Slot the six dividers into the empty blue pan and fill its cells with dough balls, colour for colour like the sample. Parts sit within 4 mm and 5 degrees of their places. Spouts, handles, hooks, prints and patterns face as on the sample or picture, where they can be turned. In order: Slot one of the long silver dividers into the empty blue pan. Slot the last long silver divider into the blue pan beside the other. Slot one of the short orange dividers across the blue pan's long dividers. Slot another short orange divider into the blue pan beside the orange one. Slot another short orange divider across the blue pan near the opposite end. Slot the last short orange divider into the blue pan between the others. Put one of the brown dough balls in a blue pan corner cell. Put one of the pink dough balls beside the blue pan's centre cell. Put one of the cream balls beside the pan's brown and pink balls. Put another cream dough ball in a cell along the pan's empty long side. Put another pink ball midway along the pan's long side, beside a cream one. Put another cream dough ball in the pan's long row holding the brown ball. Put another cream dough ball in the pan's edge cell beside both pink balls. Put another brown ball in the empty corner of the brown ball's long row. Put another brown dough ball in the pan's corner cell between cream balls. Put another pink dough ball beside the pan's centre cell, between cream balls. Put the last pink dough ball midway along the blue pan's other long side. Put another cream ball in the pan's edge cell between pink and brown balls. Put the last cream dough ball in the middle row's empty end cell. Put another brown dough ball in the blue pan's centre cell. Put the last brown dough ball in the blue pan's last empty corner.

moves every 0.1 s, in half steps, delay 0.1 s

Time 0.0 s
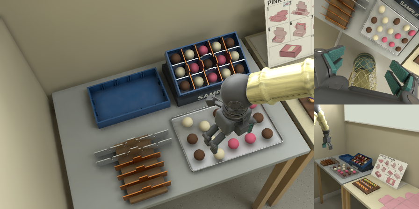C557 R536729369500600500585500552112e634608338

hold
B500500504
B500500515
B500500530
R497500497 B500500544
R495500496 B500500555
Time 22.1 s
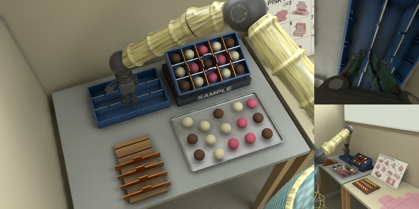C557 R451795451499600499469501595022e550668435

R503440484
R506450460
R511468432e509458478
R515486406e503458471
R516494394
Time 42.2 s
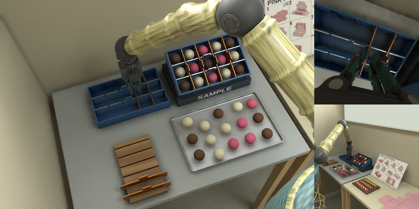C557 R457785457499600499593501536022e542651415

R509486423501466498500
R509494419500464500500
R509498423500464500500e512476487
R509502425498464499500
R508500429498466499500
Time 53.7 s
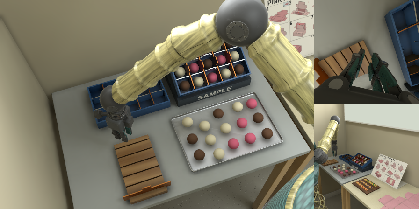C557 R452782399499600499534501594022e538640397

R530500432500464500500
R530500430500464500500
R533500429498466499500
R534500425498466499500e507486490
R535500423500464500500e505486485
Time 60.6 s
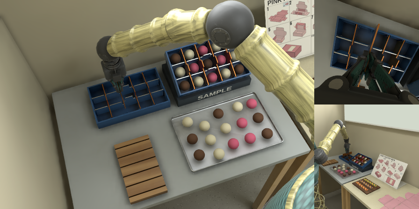C557 R443778455498600505595500531002e534654407

R500542500
R500540500
R501524498
R501514498
R501512498
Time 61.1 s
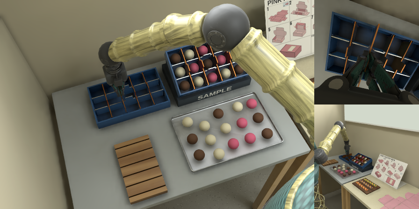C557 R443786455497600505595501531002e532658409

R501510496
R504506495
R503502497496502499500
R500504500492500498500
R499510502490500497500
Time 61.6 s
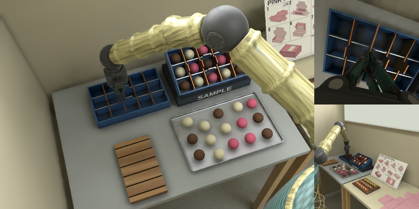C557 R443788455497600504595501531002e531659409

R499514502492500498500
R499520502
R500528500
R500534500
R500530500
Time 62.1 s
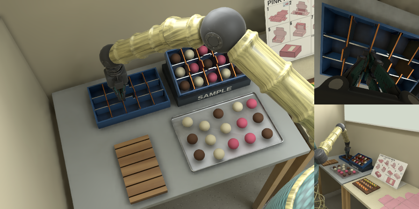C557 R443794455499600499595501531002e531665413

R500516500
R500508500
hold
hold
hold
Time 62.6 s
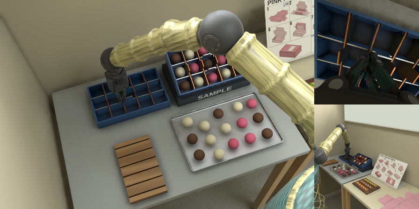C557 R443797455499600499595501531002e530667414

R500508500500500500516
hold
R500504500
R500496500
R501488498
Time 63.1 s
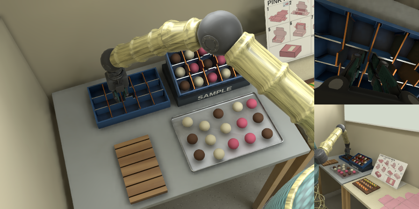C557 R443798455499600499595501531022e530668414

R500480500
R500464500
R501446498
R509440492500500500530
R527450481500498500500
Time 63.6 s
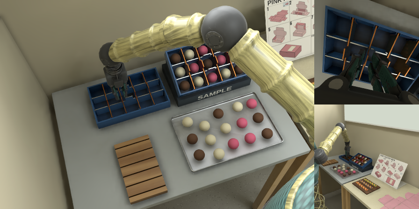C557 R444787455499600499595501531027e533660412

R550468467500496500500
R573482454500494500500
R587492443501494498500e547432485
R588496440499494497500e545438485
R590500440498492499500e543442482
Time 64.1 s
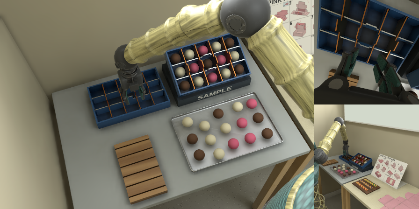C557 R461782443499600500594501535052e541645408

R589502442498492499500e541446482
R590500440499492497500e540450479
R590498440501494498500e540452479
R590500440501494498500e539456477
R590500440498492499500e537458476
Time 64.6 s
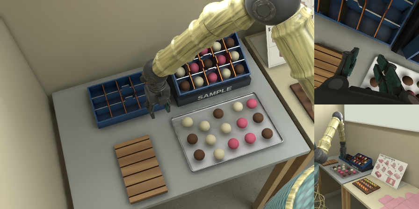C557 R488782425499600500591501542052e555627400

R590502440498492499500e534462477
R587504441499494497500e532466477
R579514447499496497500
R561528458
R537534476
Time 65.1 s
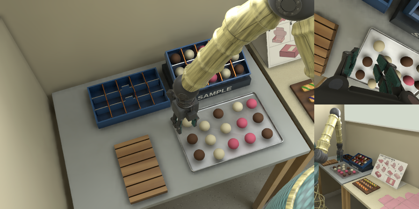C557 R510786410499600499588502547052e561620394

R516534490
R503524499
hold
hold
hold
